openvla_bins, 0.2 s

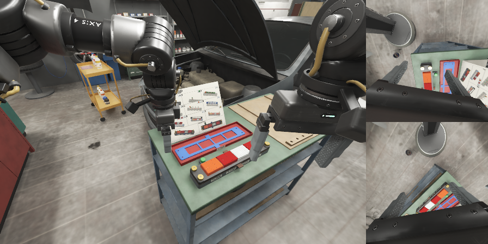R 195 64 286, 0 81 59, -99 -7 10, 110. L -55 49 498, 0 81 59, -19 -58 79, 94. Base. Camera 645, 0 -81 -59

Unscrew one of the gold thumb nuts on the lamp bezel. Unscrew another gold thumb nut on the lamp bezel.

127 128 129 128 128 128 255 127 128 128 128 128 128 219 142 128 143
